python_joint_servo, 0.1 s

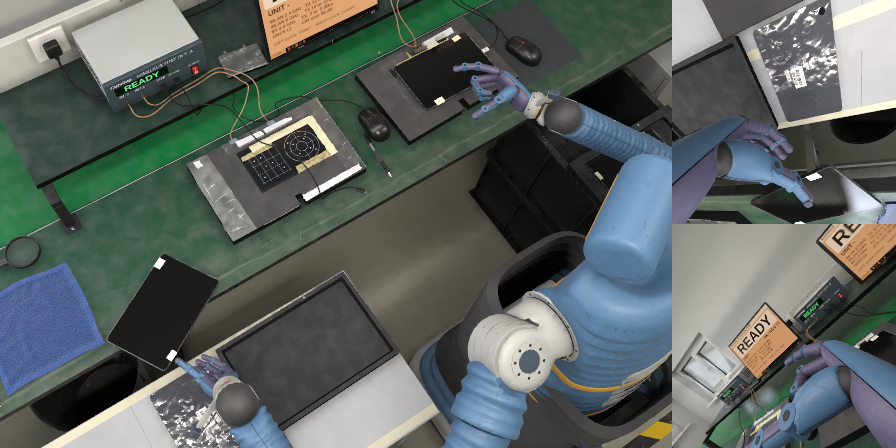R joints 31 42 -25 142 19 -45 127, 594 -77 245, 33 94 4, 94 -33 -3, 85, tips 15 -27 139, 15 111 142, 6 34 81, -9 31 71. L joints -47 49 60 122 -108 61 28, 427 777 21, 89 34 -31, 15 42 90, 56, tips 15 -5 144, 23 -77 142, 6 -76 143, -11 -78 137. Torso joints 232. Camera -50 768 1678, 33 -25 -91, -54 -84 4
right.servo_j([0.533, 0.731, -0.436, 2.479, 0.324, -0.784, 2.219])
right.gripper.move(0.085)
right.move_thumb(0.015, -0.027, 0.139)
right.move_index(0.015, 0.111, 0.142)
right.move_middle(0.006, 0.034, 0.081)
right.move_ring(-0.009, 0.031, 0.071)
left.servo_j([-0.827, 0.854, 1.051, 2.138, -1.888, 1.065, 0.493])
left.gripper.move(0.056)
left.move_thumb(0.015, -0.005, 0.144)
left.move_index(0.023, -0.077, 0.142)
left.move_middle(0.006, -0.076, 0.143)
left.move_ring(-0.011, -0.078, 0.137)
torso.move(0.232)

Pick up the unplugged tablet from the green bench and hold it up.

right.servo_j([0.534, 0.731, -0.435, 2.479, 0.324, -0.785, 2.219])
right.move_ring(-0.009, 0.031, 0.072)
left.servo_j([-0.814, 0.866, 0.985, 2.171, -2.162, 1.094, 0.545])
left.move_thumb(0.014, -0.005, 0.144)
left.move_ring(-0.011, -0.077, 0.137)
